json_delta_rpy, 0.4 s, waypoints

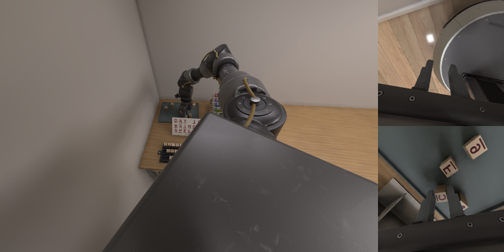R 442 -574 882, -1 11 -99, 6 -99 -11, 23. L 73 254 480, 0 0 -100, 0 -100 0, 30. Base. Head -58 53. Camera 90 -64 1573, 32 -51 -80, -85 -53 0

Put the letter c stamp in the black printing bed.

{"right": {"position": {"x": 0.0, "y": -0.2, "z": 5.5}, "grip": 0.08}, "left": {"position": {"x": 0.0, "y": 0.1, "z": -0.1}}}
